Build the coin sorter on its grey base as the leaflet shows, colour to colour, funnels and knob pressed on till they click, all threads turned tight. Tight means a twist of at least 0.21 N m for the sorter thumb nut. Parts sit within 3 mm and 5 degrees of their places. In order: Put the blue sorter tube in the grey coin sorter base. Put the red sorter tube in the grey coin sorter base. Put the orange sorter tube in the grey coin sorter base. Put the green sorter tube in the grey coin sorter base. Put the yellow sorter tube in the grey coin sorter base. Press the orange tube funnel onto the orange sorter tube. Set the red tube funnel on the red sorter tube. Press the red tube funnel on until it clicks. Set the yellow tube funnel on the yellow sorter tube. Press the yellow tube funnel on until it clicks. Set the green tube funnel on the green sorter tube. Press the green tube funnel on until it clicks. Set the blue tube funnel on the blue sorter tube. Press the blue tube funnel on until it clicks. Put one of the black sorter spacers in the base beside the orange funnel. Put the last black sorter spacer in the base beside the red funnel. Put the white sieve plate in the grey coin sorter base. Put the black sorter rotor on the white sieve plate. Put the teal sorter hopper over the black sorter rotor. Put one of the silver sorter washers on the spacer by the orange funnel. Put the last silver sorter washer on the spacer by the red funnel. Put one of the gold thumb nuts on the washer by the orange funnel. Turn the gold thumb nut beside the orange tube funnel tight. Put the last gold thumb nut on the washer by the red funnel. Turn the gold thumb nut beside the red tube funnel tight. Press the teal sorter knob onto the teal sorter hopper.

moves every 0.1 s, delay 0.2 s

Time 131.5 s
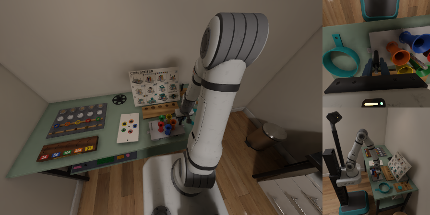C552 R533667351498599510402500479028e531525306

R500495500
R500489500
R500483500500499500500
R501479502500498500500
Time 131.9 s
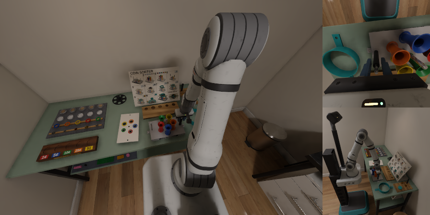C552 R533666351498599510402500479028e531524304

R502477512501496500500
R504477525501494500500
R506484539501492500500
R508491549501490501500
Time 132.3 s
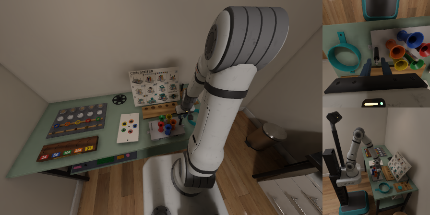C552 R534658353498599511403500476028e531521298

R509497553501489501500
R509499553502489500500
R508500553502490500500
R508500553502490501500
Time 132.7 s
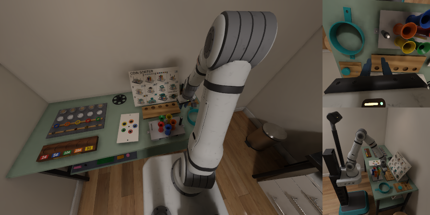C552 R537653375495599511408500461028e534526309

R509500553502490501500
R509499553502489501500
R508499553502489501500
R509500553502490501500
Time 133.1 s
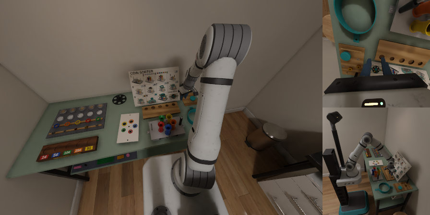C552 R541653398492599512415500447028e536535323

R509500553502490500500
R508499553502490500500
R508499553501490501500
R509500552501490501500
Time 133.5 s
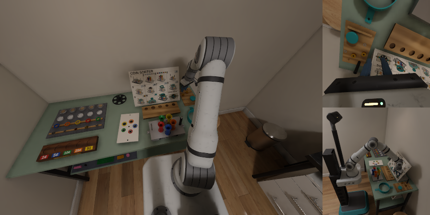C552 R544653418489599513423500436028e539544334

R508503551502490501500
R507505547502490501500
R506511538502492501500
R505515527502495501500
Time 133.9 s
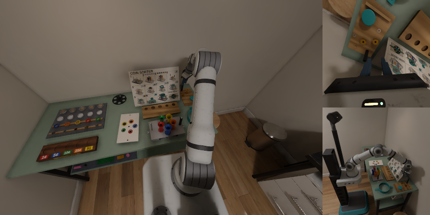C552 R548654440486598512434500425028e542561348

R502513515501497501500
R501509506
R501505501
hold
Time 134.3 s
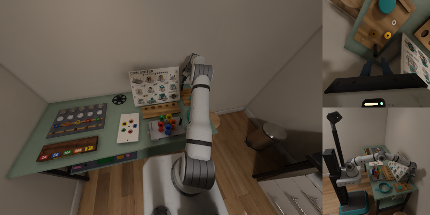C552 R550660452483598511441499419028e544579357

R500500500
hold
hold
hold
hold
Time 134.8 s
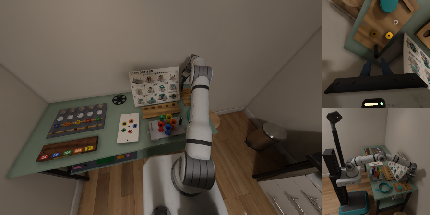C552 R550661453484598512441500419028e544579357

hold
R500503500
R500507499
R500514499
R500519500
R500519500
R500515500
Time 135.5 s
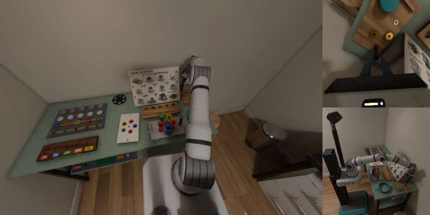C552 R550665453484598512441500419028e544582358

R500510500
R500507500
R500504500
hold
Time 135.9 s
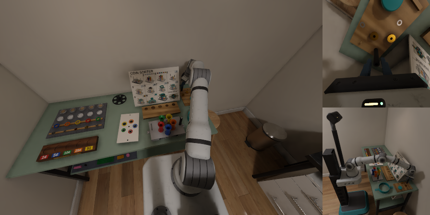C552 R550671453483598512441500419028e544584359

hold
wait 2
R500500499500499499483
hold
R500499500500500500500
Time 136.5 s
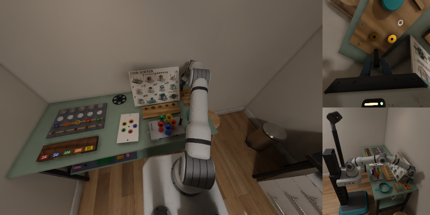C552 R550672453483598512441500419028e544584359

hold
hold
hold
hold
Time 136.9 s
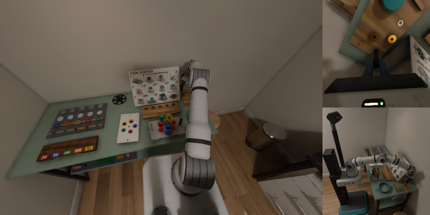C552 R550672453484598512442500419017e544584359

hold
R500495499
R500489499
R500482500
R500476500500501500500
R500465500500502500500
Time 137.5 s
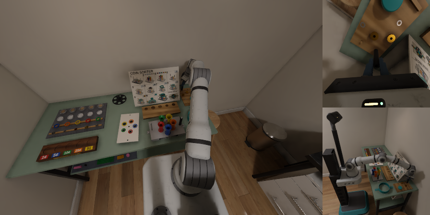C552 R550668453484598512442500419017e544582358

R499456499500502500500
R498452495500503500500
R496454489500503500500
R491462475500503500500
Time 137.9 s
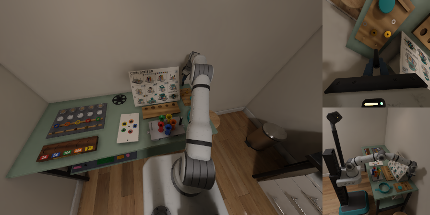C552 R550651452484598512439500421017e543574355

R485472461500503500500
R482483452500504500500
R481491450500504500500
R481495449499503500500
